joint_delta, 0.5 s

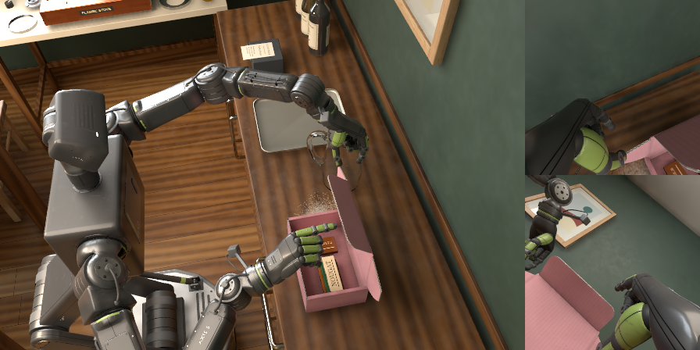R joints 55 72 -55 130 -24 -41 87, 537 -228 265, 94 12 -33, 29 22 93, 72, tips 15 -12 123, 16 106 124, 6 43 75, -10 40 67, -22 38 61. L joints 103 13 -79 55 80 -72 52, 657 18 236, -5 -34 -94, -100 -3 6, 21, tips 15 -22 125, 15 -73 126, 7 -43 75, -10 -40 66, -21 -39 59. Torso joints 374. Base. Camera 384 -753 1243, 4 60 -80, 99 -14 -6

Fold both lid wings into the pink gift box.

R689501458455927480294464t500525501i500472502m500500500r499500500l501500499 L500500500500500500500501t500500500i500500500m500500500r499500500l500500500 B500500500
